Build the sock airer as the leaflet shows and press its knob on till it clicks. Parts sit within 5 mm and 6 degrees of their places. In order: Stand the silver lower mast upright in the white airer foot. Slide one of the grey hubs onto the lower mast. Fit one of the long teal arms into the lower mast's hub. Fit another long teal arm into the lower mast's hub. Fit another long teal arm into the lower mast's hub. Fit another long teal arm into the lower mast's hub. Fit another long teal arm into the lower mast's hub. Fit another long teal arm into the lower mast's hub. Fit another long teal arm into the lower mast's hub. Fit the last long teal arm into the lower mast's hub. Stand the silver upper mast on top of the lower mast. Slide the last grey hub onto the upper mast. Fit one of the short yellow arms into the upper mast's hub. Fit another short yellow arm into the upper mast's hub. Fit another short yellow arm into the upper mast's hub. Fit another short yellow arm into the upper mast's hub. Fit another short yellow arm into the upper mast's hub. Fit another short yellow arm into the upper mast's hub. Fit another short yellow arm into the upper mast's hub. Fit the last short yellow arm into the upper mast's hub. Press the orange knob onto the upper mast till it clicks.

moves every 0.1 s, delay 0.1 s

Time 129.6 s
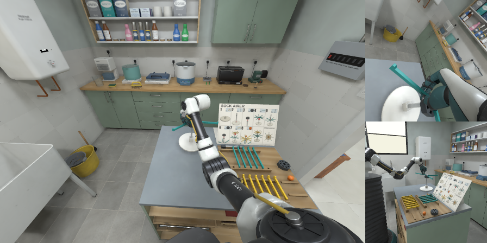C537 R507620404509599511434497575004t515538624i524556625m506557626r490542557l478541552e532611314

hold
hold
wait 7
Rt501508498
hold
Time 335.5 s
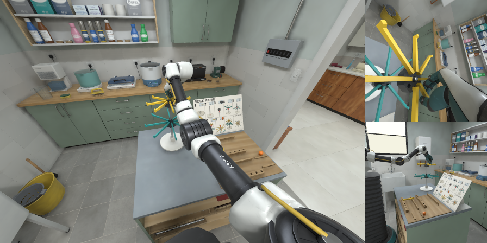C537 R488585425522589540410504543012t515532625i524560625m507559625r490542557l478542551e511574328

R501484498r500497504l501499506
R507478499501498501500i500499500r500498504
R516475500501496502500i500499500l501499504
R532477502501495503500r500500502l500500502
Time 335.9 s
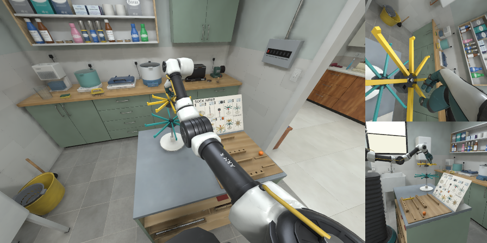C537 R490580425521589541409503542017t515531625i524563625m507563625r490539563l479540557e512571328

R545482503501494504500r500500502l500499501
R553489503501493504500
R555496500501493504500r500501501
R553506496500493503500r500501501
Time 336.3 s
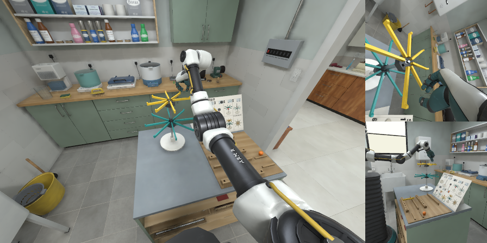C537 R510572427512589544405497532017t515531625i524563625m507563625r490539565l479539559e530569333

R548515492498493503500
R543524487497492502500
R538531483496492501500
R533536479495492501500
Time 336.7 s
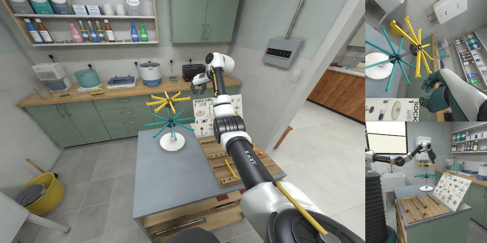C537 R527579424505590543403494523017t515531625i524562625m507563625r490540566l479539559e543574332

R530538476495492501500
R527539473494492500500
R525538471493493500500
R522536469492493500500
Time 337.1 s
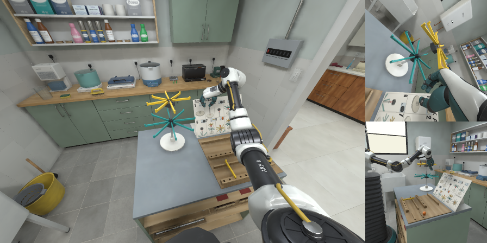C537 R540596414499593536401495512017t515531625i524562625m507563625r490540566l479539559e559585326

R521536466492493500500
R520535465492493499500
R520534464491494499500
R519533462490494499500
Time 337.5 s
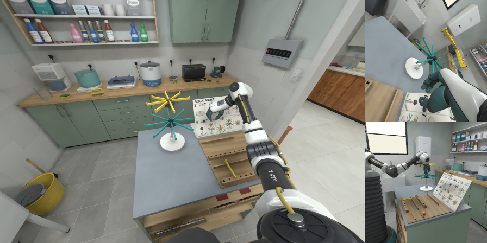C537 R549612401497597526400496502017t515531625i524562625m507563625r490540566l479539559e573593316

R518531461490494498500
R517530461490494498500
R517530460489494498500
R516530459489494498500
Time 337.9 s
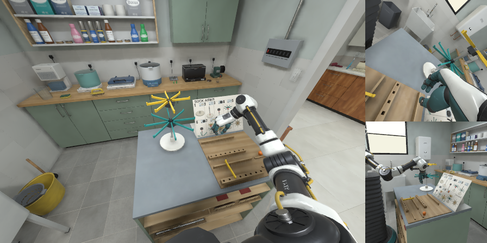C537 R557627384498599512400498494017t515531625i524562625m507563625r490540566l479539559e586595306

R516529458489495498500
R516529457489495498500
R515528458490495498500
R514528459490495498500
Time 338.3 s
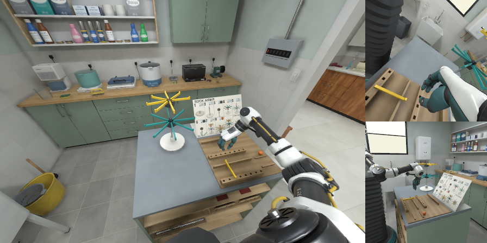C537 R564640366500600496401500486017t515531625i524562625m507563625r490540566l479539559e597593296

R513527461491495498500
R511526465492496498500
R508523472494497498500
R504521483
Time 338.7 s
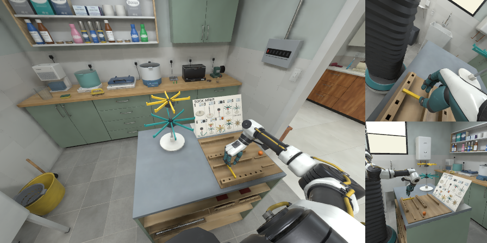C537 R570654348504598482402500478017t515531625i524562625m507563625r490540566l479539559e603590289

R501519493
R499513498499500500500
R498507499
R499502500
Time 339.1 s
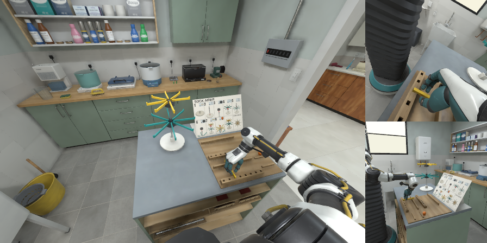C537 R571661345504598480403500478017t515531625i524562625m507563625r490540566l479539559e601595287

hold
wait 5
R499498500
hold
R499499500
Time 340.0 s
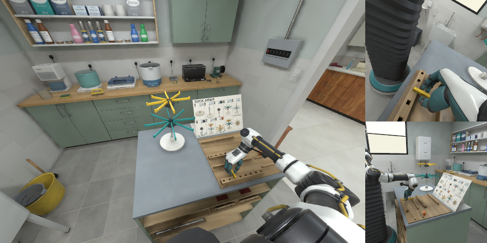C537 R571662345505598479403500477017t515531625i524562625m507563625r490540566l479539559e600596288

hold
hold
R498500499501500500500t500506500i500496500m500495500
R498501499
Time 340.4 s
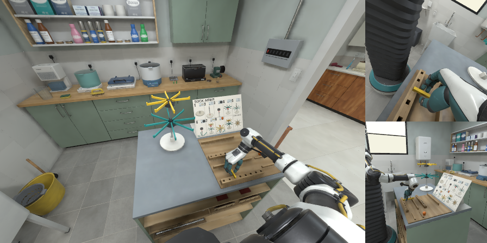C537 R571662345505598479403500477017t515531625i524562625m507563625r490540566l479539559e600596288

Rt500506500i500495500m500494500
Rt500506500i500495500m500494500
Rt500506499i500495500m500494499
Rt500503499i500499500m500498499
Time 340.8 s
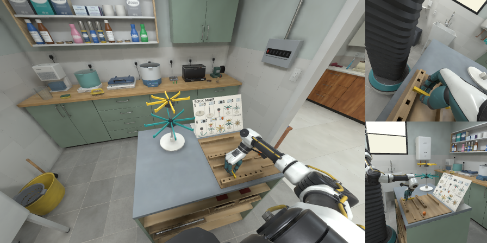C537 R571663345505598480403500477006t515536625i524558626m507557626r490540566l479539559e600597287

R499499499t500508497i499498499m499497498r500500499
Rt501511496i499497498m499496497r500500497l501500497
R499495499
R499489499i499495498m500495498r500500497
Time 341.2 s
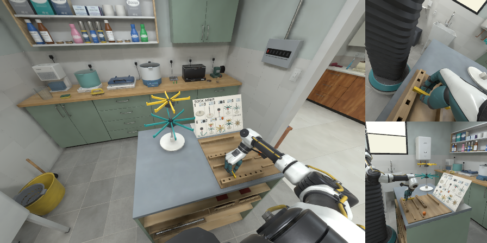C537 R571663345505598480403500477004t515538625i524557625m506556626r490540564l479539558e600596287

R499482499t500509497r500500497l501500497
R498478500500501500500
R496476503500503499500r500500497
R493475508499507498500r500500497l500501498
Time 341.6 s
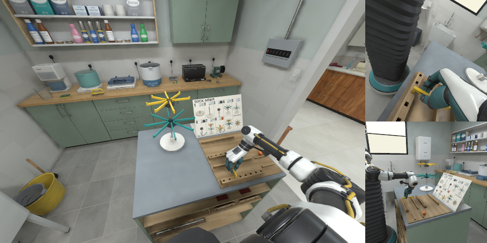C537 R571656346505598480402500478004t515538625i523557625m507556626r490540561l480539554e604588288

R486473518499513498500
R478473526499518498500
R471470533499522498500r500501499l500501499
R467468537500525498500
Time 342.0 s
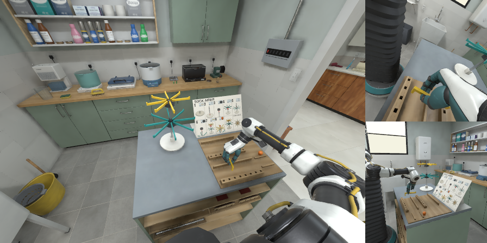C537 R565646353504598478400503495004t515538625i523557625m507556626r490540559l479540553e603587291

R466467538501526498500
R466467536501525498500r499501499l500501499
R465465536500525498500
R465464535500525499500
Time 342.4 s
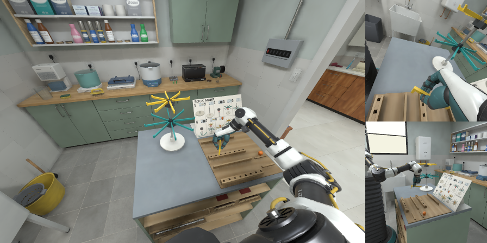C537 R552633369498597478405506532004t515538625i523557625m507556626r490541558l479541552e595595298

R465463533501526499500m499494498r500502499
R465462531501527499500
R464460529501528499500
R465459526501528500500
